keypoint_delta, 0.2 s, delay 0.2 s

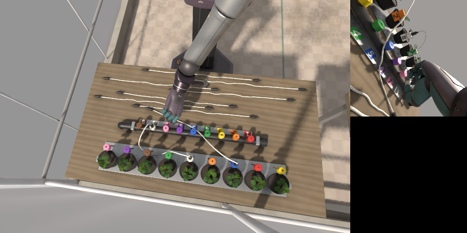R -86 823 278, -52 84 -14, 1 -16 -99, 9, tips 18 30 107, 17 65 108, 6 43 74, -10 41 66, -22 39 60. Base. Camera 909, -7 95 32, 100 7 0

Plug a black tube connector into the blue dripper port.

R398516525545514562522521556t500499500i500500500m500500500r500500500l501500499
